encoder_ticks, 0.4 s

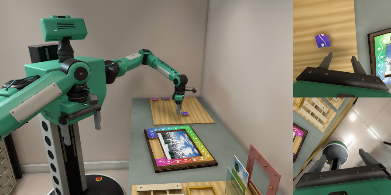R joints 85 49 -58 123 -77 115 -104, 447 -225 293, 0 -1 -100, 0 -100 1, 110. L joints 54 99 -70 115 88 -73 37, 384 564 73, 0 0 -100, 34 -94 0, 63. Torso joints 557. Base. Camera 981 -581 638, -57 75 -35, 80 60 -1
3012,2610,1385,3449,1169,3360,860,110,2659,3176,1252,3355,3053,1213,2464,63,557,0,0,2048

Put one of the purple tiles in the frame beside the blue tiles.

3011,2610,1385,3450,1168,3359,860,110,2684,3181,1188,3226,3079,1252,2511,63,558,0,0,2048
